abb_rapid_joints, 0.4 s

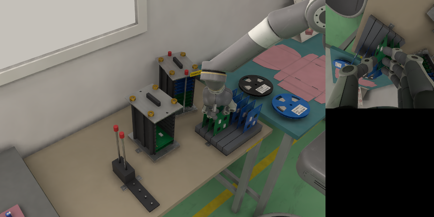R joints -29 29 -5 113 -43 55 1, 532 97 960, 9 -39 -92, 87 48 -12, 11, tips 0 -18 176, 30 16 178, 0 16 178, -30 16 178. Torso joints 795. Base. Camera -55 920 1826, 57 -49 -66, -64 -77 1
MoveAbsJ [-29.0,28.9,-5.1,113.4,-43.4,54.5,1.1], vmax, fine, tool0;
g_MoveTo 10.6;
Set_thumb [0.0,-17.9,176.0];
Set_index [30.3,16.1,177.5];
Set_middle [0.0,16.0,177.7];
Set_ring [-30.3,15.7,177.7];
Set_torso [794.5];
Set_base [0.0,0.0,0.0];

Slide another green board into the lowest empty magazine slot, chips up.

MoveAbsJ [-9.1,24.1,-0.9,114.7,-17.0,48.5,-4.9], vmax, fine, tool0;
g_MoveTo 10.3;
Set_thumb [0.0,-18.0,176.3];
Set_index [30.3,16.5,177.6];
Set_middle [0.0,15.5,177.6];
Set_ring [-30.3,16.1,177.7];
